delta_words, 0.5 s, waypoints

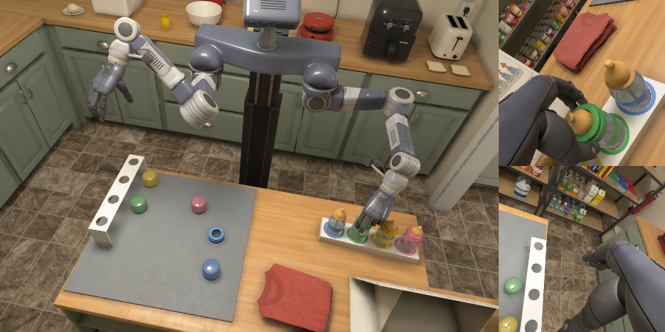R -370 708 877, 0 100 0, -58 0 -82, 96, tips 15 -12 123, 21 106 124, 4 106 125, -13 107 122, -28 104 102. L 462 989 684, 0 100 0, 63 0 77, 50, tips 15 -14 124, 24 -80 125, 6 -79 124, -10 -43 56, -22 -42 51. Base. Camera 1113, 5 73 68, 100 -7 0

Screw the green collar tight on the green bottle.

R near 1 L left 1 down 8 away 1 tipaway 1 cw 59 close 15t502472494i499515498m500513498r500500500l501500500 B500500500
